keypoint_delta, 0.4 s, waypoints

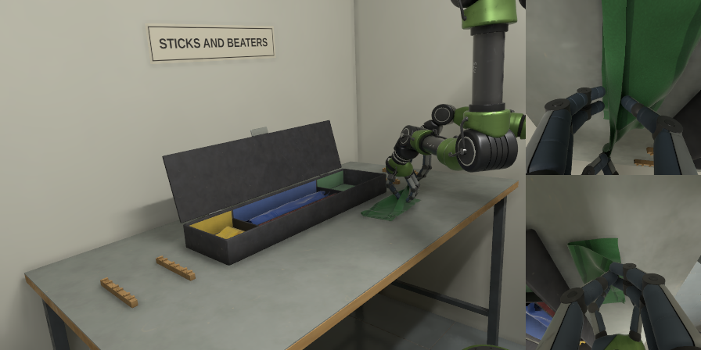R 519 402 1455, -19 97 -18, 71 1 -70, 0, tips 0 -2 145, 12 4 146, -12 3 148. L 455 452 1393, 20 96 19, -73 2 68, 22, tips 0 20 145, 12 -19 146, -12 -19 146. Base. Camera 1295, -2 24 97, 100 8 0

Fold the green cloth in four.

R500500500t500527482i500478487m500475485 L500500500509500492491500508t500493500i500506500m500506500 B500500500
